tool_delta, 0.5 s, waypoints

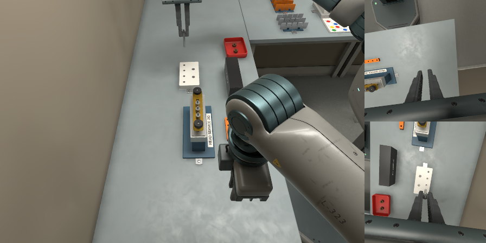R -21 511 806, 0 100 0, -100 0 1, 13. L 85 489 191, 0 100 0, -1 0 -100, 16. Base. Camera 729, -4 79 61, 100 5 0

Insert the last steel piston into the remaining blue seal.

R700467477500500500487 L500501500500500500500 B500500500
